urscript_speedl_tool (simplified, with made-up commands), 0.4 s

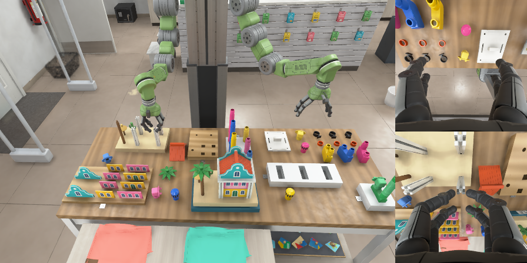R -250 815 922, -1 100 -1, 100 1 -6, 19, tips 19 -18 146, 18 17 146, -18 17 146, -18 -17 146. L 530 785 964, 0 100 0, -100 0 7, 126, tips 18 74 147, 18 -74 147, -18 -74 147, -18 74 147. Base. Camera 986, -3 68 73, 100 4 0

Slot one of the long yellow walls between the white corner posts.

right: speedl(in_tool([-0.006, -0.012, -0.067, 0.02, -0.05, -0.47]), a=5)
right: rq_move(242)
right: set_thumb([-0.001, 0.008, 0.000])
right: set_index([0.000, -0.013, -0.004])
right: set_middle([0.000, -0.014, -0.003])
right: set_ring([0.000, 0.009, -0.004])
left: speedl(in_tool([0.000, 0.000, 0.000, 0.00, 0.00, 0.00]), a=5)
left: rq_move(0)
left: set_thumb([0.000, 0.000, 0.000])
left: set_index([0.000, 0.000, 0.000])
left: set_middle([0.000, 0.000, 0.000])
left: set_ring([0.000, 0.000, 0.000])
set_base([0.000, 0.000, 0.000])
